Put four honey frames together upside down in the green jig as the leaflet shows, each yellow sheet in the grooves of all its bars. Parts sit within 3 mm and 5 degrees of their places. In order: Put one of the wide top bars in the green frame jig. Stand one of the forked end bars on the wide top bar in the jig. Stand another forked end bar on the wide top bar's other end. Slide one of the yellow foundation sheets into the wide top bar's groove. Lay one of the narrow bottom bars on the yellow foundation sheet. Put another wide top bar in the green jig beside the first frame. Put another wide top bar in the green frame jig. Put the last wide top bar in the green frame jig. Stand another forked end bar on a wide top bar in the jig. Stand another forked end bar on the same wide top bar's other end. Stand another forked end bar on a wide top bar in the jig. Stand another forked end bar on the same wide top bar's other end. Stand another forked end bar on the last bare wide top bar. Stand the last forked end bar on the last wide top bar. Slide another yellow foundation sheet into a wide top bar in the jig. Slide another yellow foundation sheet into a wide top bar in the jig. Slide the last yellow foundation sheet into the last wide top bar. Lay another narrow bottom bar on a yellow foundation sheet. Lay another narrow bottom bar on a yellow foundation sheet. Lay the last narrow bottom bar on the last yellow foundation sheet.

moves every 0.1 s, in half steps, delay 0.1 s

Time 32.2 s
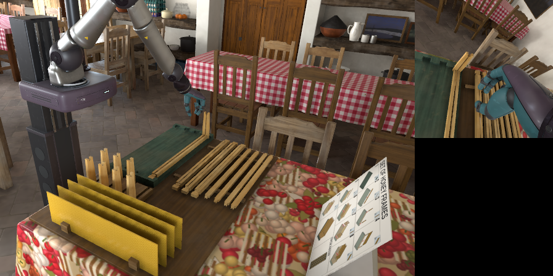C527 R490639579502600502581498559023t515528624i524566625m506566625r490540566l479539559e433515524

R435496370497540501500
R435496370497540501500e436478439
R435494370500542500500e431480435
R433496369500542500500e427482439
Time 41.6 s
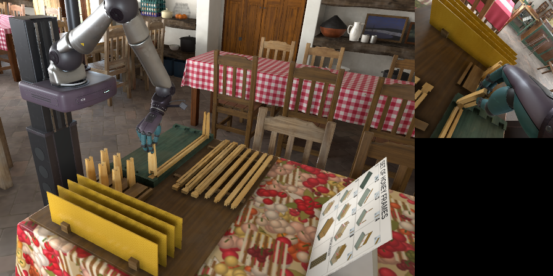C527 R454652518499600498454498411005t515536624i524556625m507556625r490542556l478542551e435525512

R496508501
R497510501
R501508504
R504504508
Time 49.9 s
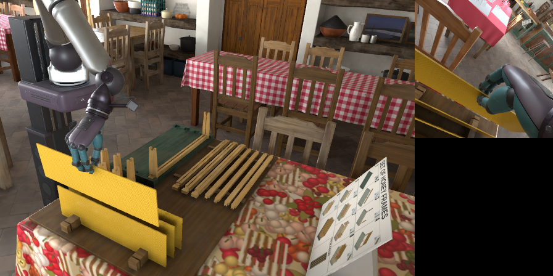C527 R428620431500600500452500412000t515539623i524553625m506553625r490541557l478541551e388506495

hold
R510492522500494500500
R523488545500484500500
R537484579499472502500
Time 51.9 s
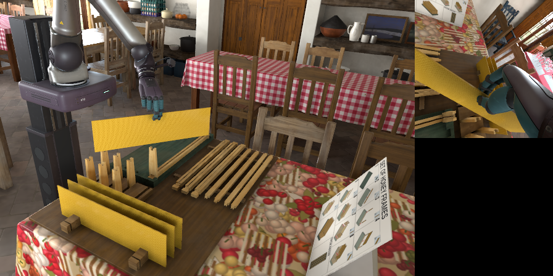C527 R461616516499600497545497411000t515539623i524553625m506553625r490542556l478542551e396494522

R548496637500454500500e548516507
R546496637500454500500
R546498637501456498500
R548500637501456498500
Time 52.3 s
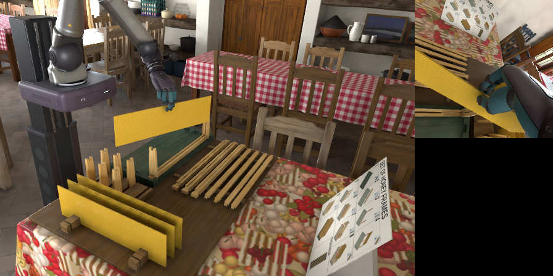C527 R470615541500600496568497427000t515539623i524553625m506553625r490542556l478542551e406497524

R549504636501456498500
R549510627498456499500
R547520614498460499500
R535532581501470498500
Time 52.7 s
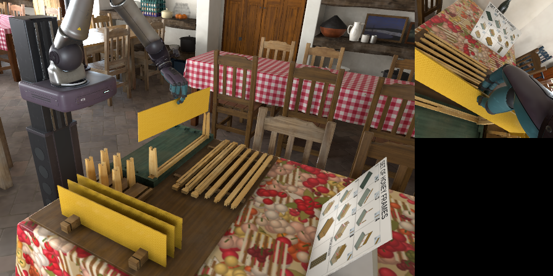C527 R479617562502600495584496446000t515539623i524553625m506553625r490542556l478542551e418502528

R520538549501482498500
R506530519
hold
hold
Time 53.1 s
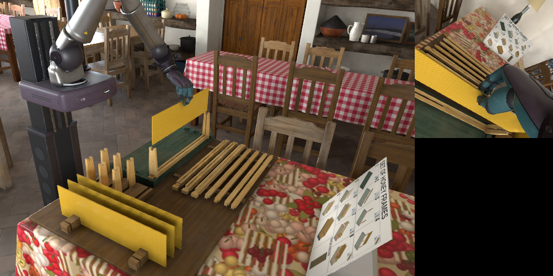C527 R482622568502600495588496452000t515539623i524553625m506553625r490542556l478542551e425507529

hold
hold
hold
hold
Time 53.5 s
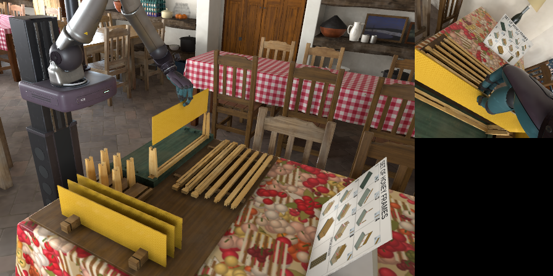C527 R482622568503600496588496452000t515539623i524553625m506553625r490542556l478542551e425507529

R497498497
hold
hold
R496500499
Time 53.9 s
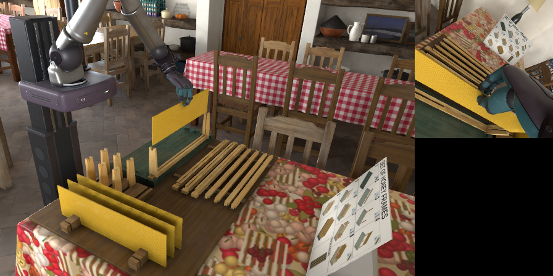C527 R482622568503600496588496452000t515539623i524553625m506553625r490542556l478542551e425507529

R496502501497500495500
R495506503
R496508501497498495500
R496510501
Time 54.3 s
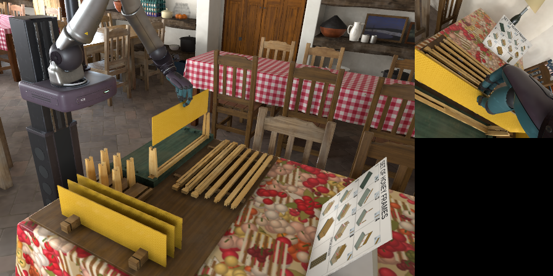C527 R482623568504600495588494452000t515539623i524553625m506553625r490542556l478542551e426507530

R496512499498500499500
R496512499t501509497i498494498m499494497r500501500
R498512499
R497510501
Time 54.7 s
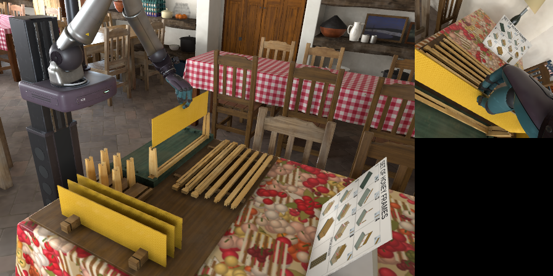C527 R482625568505600494588493453000t515539624i523553625m506553625r490543556l478542551e428509530

R499506504
R499504504
R499504502501500498500
R497508497
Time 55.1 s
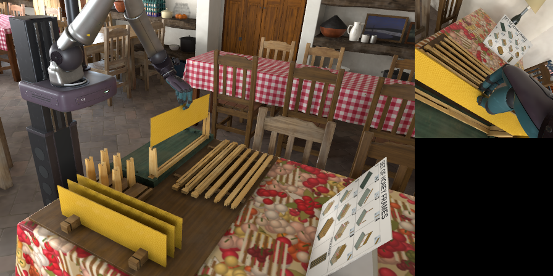C527 R482627569505600494588493453000t515539624i523553625m506553625r490543556l478542551e430510531

R496508494503500499500
R494508494
R495504496
hold
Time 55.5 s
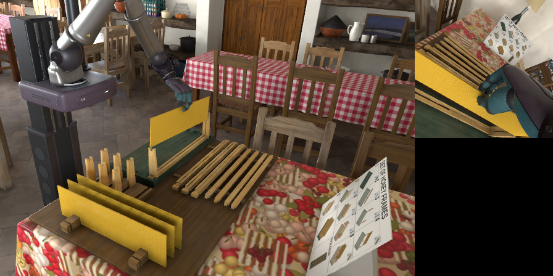C527 R482628568505600495588493453000t515539624i523553625m506552625r490543556l478542551e430511530

hold
hold
R498484499e492494493
R498470499
R498456499501500498500t500510497
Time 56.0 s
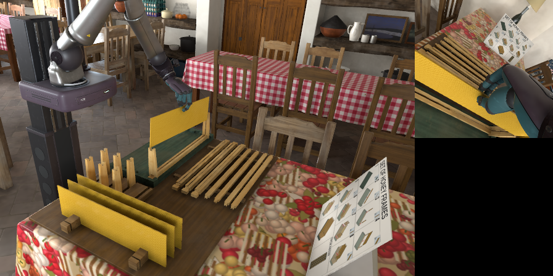C527 R482628568505600495588493453000t515539624i523553625m506552625r490543556l478542551e430511530

R496452499
R496452499
R496456499
R496468499
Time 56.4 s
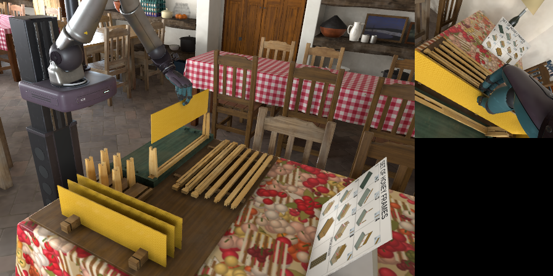C527 R481620568506600495588492453000t515539624i523553625m506552625r490543556l478542551e423505529

hold
R498492499
hold
hold
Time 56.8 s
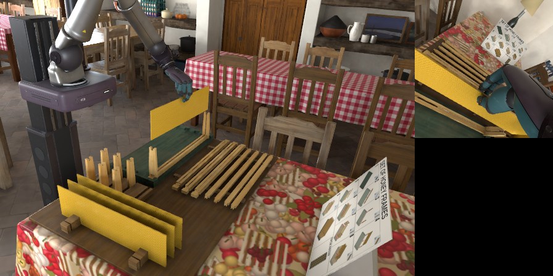C527 R482618568506600495588492453000t515539624i523553625m506553625r490543556l478542551e422504529

hold
hold
hold
hold
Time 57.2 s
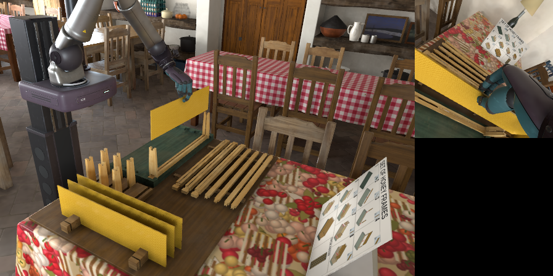C527 R482618568506600495588492453000t515539624i523553625m506553625r490543556l478542551e422504529

R498500499
R498506499500498500500
R498510499502498501500
R496512499
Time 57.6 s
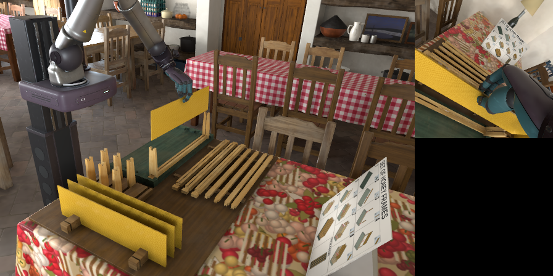C527 R482619568506600495588493453000t515539624i523553625m506553625r490543556l478542551e422505529

R496512499502498501500
R496512499
R498514499503498499500
R498512499
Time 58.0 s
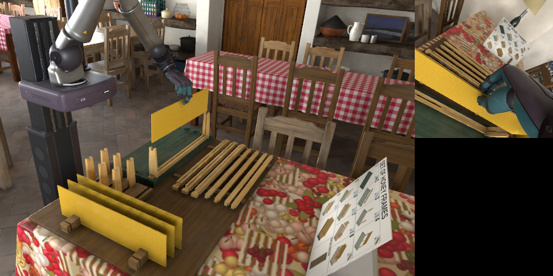C527 R482621568505600496589493454000t515539624i523553625m506553625r490543556l478542551e424506529

R498512499
R498510499500498500500
R498510499
R498510499
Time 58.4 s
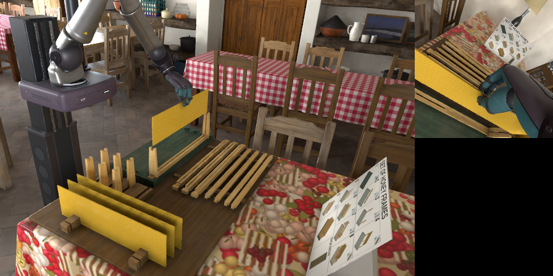C527 R482623569506600497589493455000t515539624i523553625m506553625r490543556l478542551e425507529

R496512499
R496512499
R498512499
R497508501
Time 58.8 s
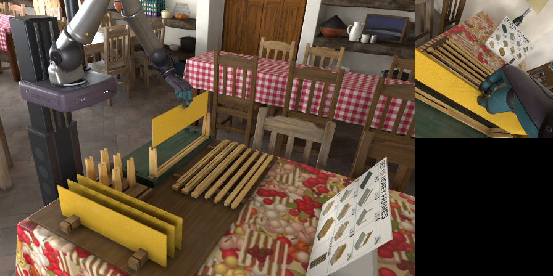C527 R482626568506600497589493455000t515539624i523553625m506553625r490543556l478542551e427509529

R499506504
R499504504
R497506501
R497508497
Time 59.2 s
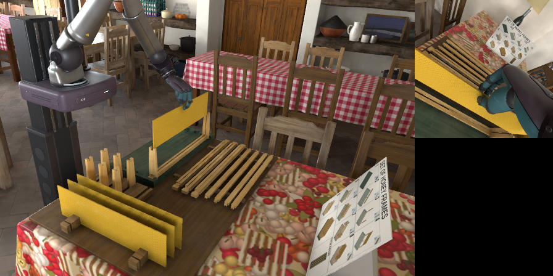C527 R482627569506600497589493455000t515539624i523553625m506553625r490543556l478542551e428509529

R496508494503500499500
R496506494
hold
R496500499
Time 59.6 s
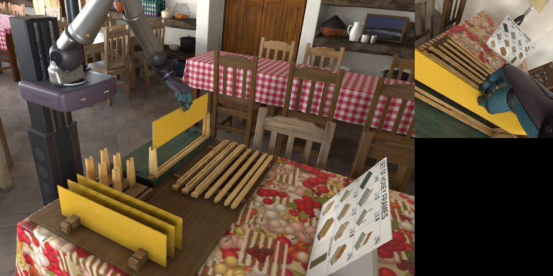C527 R482628569506600498589494455000t515539624i523553625m506553625r490543556l478542551e429510529

hold
hold
R496516499
R496534499
R496554499
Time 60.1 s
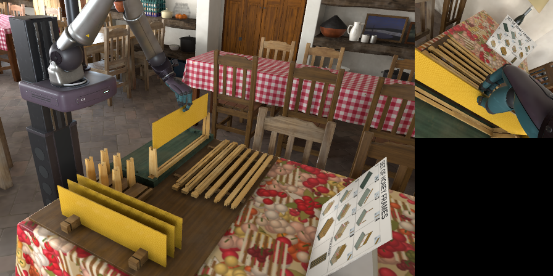C527 R482630568506600498589494455000t515539624i523553625m506553625r490543556l478542551e431512529

R498564499e552556500
R496570499
R496572499t499510496m500496498
R496572499501502498500
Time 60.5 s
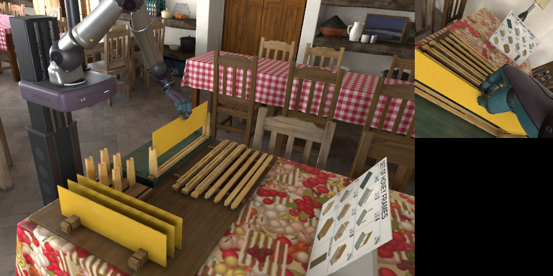C527 R482642568506600498589494455000t514539624i523553625m506553625r490543556l478542551e439521529

R496570499
R496562499
R498552499
R497538501
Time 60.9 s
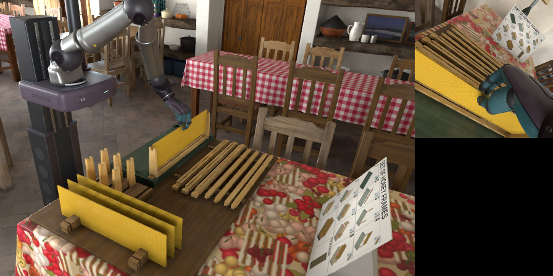C527 R482652568506600498589493454000t514539624i523553625m506553625r490543556l478542551e446530530

R498526499
R496514499
hold
hold
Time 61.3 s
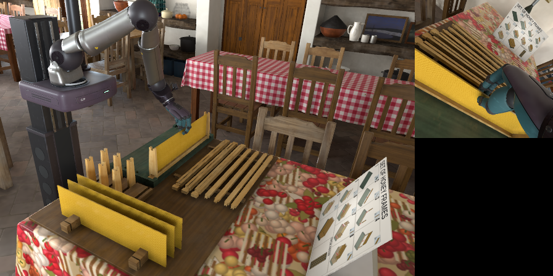C527 R482656568507600498589493454000t514539623i523553625m506553625r490543556l478542551e448533531

hold
Rt500505499i500497499m500498499
R498498499t500499500i500499500m500499500
R498496499t500498500i500502500m500502500
R498492499t500496500i500504500m500504500
R498474499t500494500i500509500m500509500r500499502l500499501
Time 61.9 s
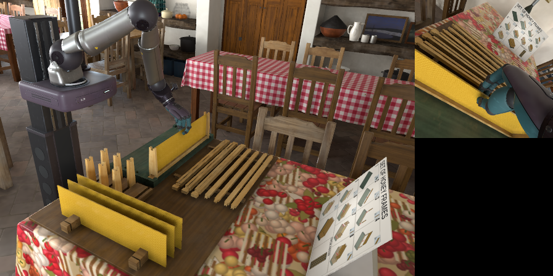C527 R482656569506600498589493454003t514536624i523555625m506555625r490543556l478542551e448533531

R501452498t500497500i500505500m500504500r500498504e476462490
R512424489t501495500i500507500m500507500r500499503l501498505e456438481
R531410476499500502500t501495500i501506500m500506500r500497504l501499503e443426475
R562422459r500499505l501499505e447442468
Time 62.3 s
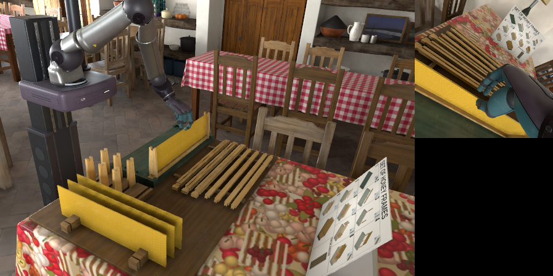C527 R483648568507600498589493454016t515531624i523562625m506562625r490541560l478540554e445528529

R592450444l500499504
R612484433501500503500r500501503l500499504
R622506428501502503500r500500502l500500502
R623520426501502503500
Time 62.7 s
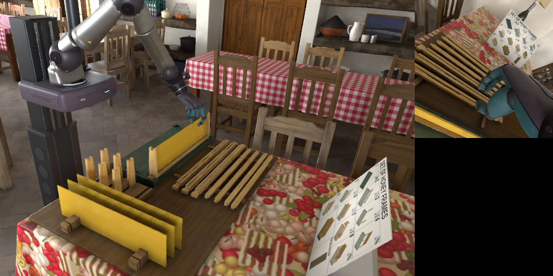C527 R500641558504600498589495454023t515528624i524566625m506566625r490540565l478539559e439523523

R623526426
R620532428502500501500e533564475
R620538429502500501500e537576476
R619546431
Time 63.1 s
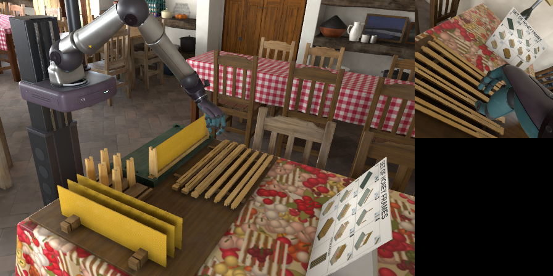C527 R517645548503600499588497453023t515528624i524566625m506566625r490540566l478539559e442529521

R616554435501502503500
R614564440
R611572443
R606582446500500500500
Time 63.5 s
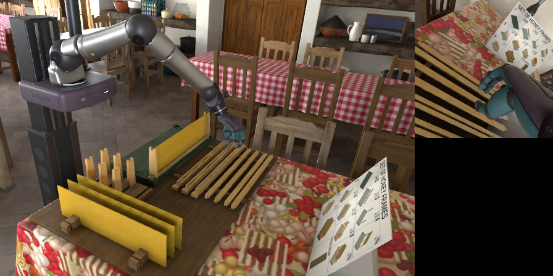C527 R539656536501600500588499453023t515528624i524566625m506566625r490540566l478539559e450548518

R602586451500500500500
R596590456
R586588461502502501500
R560582469
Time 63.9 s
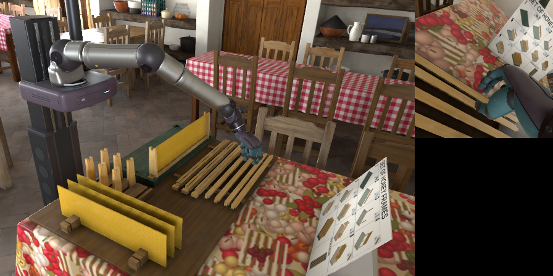C527 R554668529500600500588500453023t515528624i524566625m506566625r490540566l478539559e455565520

R534570479
R512548489
hold
R498508499
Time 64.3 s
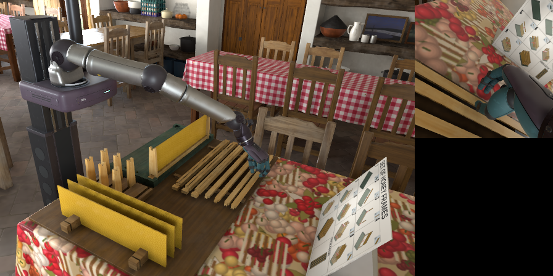C527 R560679526499600501588501452023t515528624i524566625m506566625r490540566l478539559e456585526

hold
hold
hold
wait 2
R496498501
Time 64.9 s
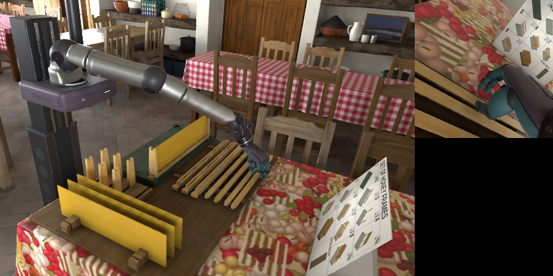C527 R560680526500600500588500452023t515528624i524566625m506566625r490540566l478539559e456586527

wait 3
R496504499
R498510499
R497516501
R500516500
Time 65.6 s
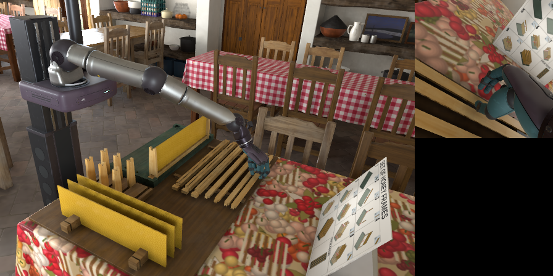C527 R560681526500600500588500452023t515528624i524566625m506566625r490540566l478539559e456588528

R503510497498500499500
R508506494
R513500492
R511498491
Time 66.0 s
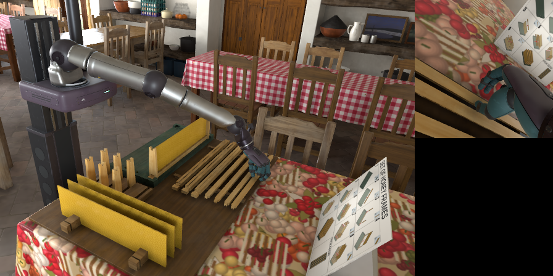C527 R562683525500600500588500452023t515528624i524566625m506566625r490540566l478539559e456593531

R507498492
Rt500500501
R499490497
R496484501
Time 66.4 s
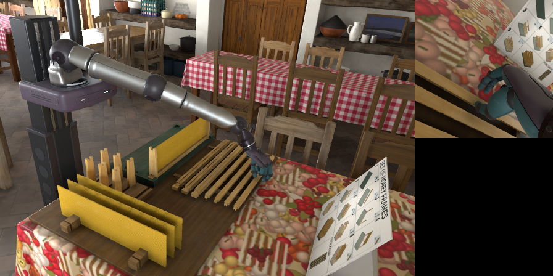C527 R564682525500600500588500452024t515527625i524566625m506566625r490540566l478539559e456596534

R491478503t500501500
R484476505
R482482505
hold
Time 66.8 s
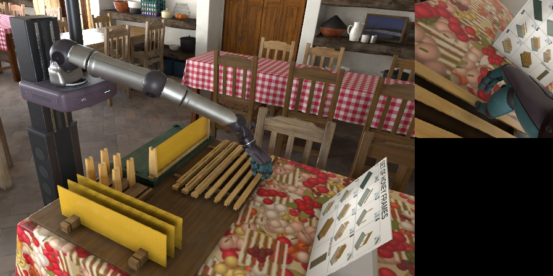C527 R563680525500600499588500452023t515527625i524566625m506566625r490540566l478539559e456591531

hold
hold
hold
R496506501
R496516501502498501500
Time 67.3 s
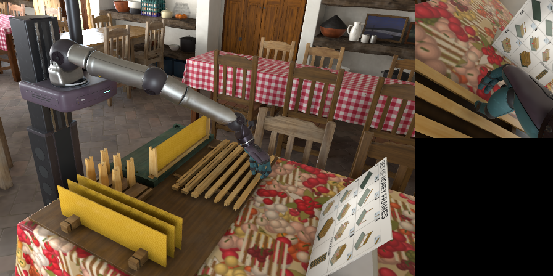C527 R562679525500600499588500452023t515528625i524566625m506566625r490540566l478539559e456588529

R496524501
R497524501
R497516501
R497510501
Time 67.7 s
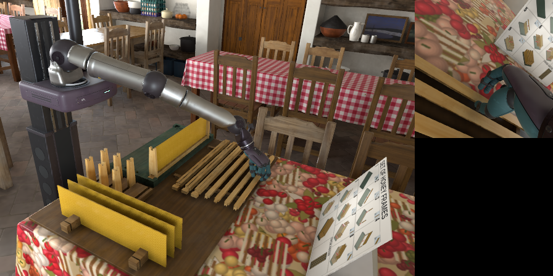C527 R562683525499600500588501453023t515528625i524566625m506566625r490540566l478539559e456592530

R498504499
R496504499t500502499
R496504499t500507498i499498499m500498499r500500499
Rt501510497i499496499m500496499r500500497l501500497
